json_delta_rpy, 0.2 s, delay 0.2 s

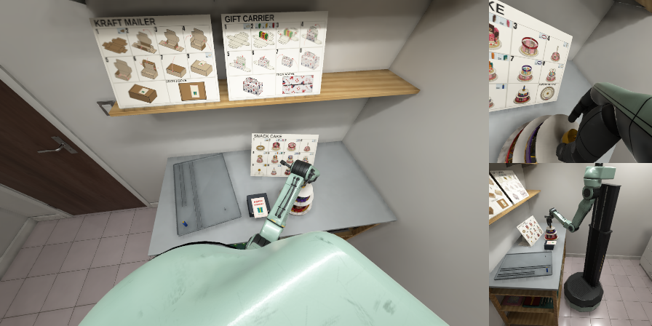R 216 -601 1000, -1 0 -100, -9 -100 0, 28, tips 19 23 149, 20 88 150, 8 52 89, -13 48 80. Base. Head -43 52. Camera 85 -52 1761, 45 -42 -79, -68 -73 0

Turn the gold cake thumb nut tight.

{"arm": {"position": {"x": -19.7, "y": -2.4, "z": -0.4}, "grip": 0.22}}
